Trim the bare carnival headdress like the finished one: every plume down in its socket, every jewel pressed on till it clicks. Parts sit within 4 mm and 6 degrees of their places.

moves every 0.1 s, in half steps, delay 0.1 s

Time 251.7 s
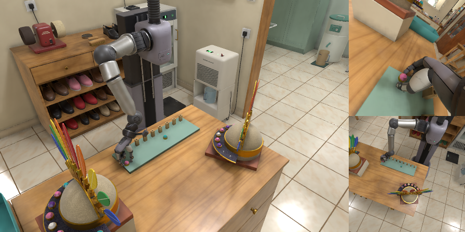C535 R444699446519594472418500443017t512519604i513560605m505536562r492534555e426596499

Rt501504500i500495500
Ri500495500
Rt500504500i500495500
Rt500504500i500495500
Rt500501500i500498500
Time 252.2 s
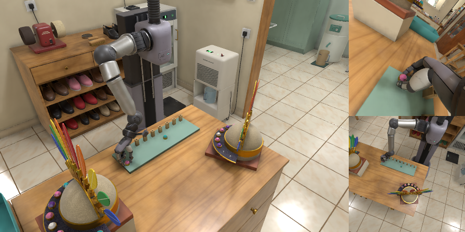C535 R444699446519594472418500443010t513522605i513554606m505536562r492534555e426596499

Rt501505499i501494498m500500499r500500499
Rt501509497i502490496m500500497r500500497
R502494501t501510497
R508474502t501511497i501490497m500500497
R521452502498496499500t500509498i500492498m500500497r500500498
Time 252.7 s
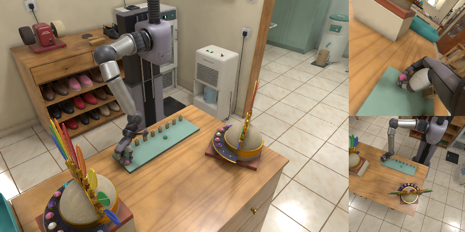C535 R445698446519594472418500443009t513523604i514552605m505536559r492534553e426595500

R558448506500490500500t501505499i500495499r500500498
R594458507500486500500m500500497r500500498
R622476508500482500500r500501498
R635492511500480500500m500501499
R638496510500478500500
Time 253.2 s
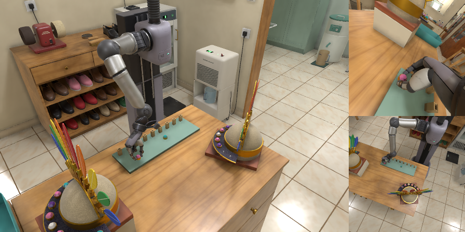C535 R463691447522594474424500435010t513523604i513553605m506537556r492535550e435590498

R638496510500476500500
R638490510500476500500
R637486512500478500500
R638486510500478500500
R638486510500478500500e576514506
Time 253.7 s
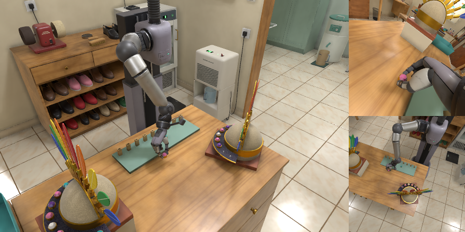C535 R492690449526594478436500423010t513523604i513553605m506537556r492535549e454590498

R638488510501476498500e575520508
R636488509501476498500
R636488509499476497500t500507498i501493498
R638486510498478499500t500508498i501492498m500500499r500500499
R638486510498478499500t500510498i501491497m500500498r500501498
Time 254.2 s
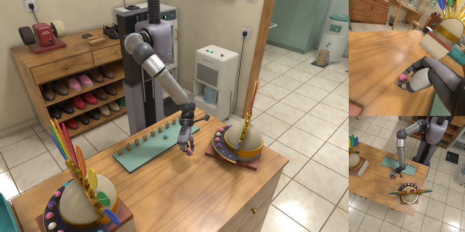C535 R521688451530594483450500414010t513523604i513553605m506537556r492535549e470595500

R635486511500478500500t500508499i501492498
R627490513500478500500t501509498i502491497
R614494515500480500500t501511497i501490497m500500499
R594498516498484499500t502512497i502489497
R574500514499488497500
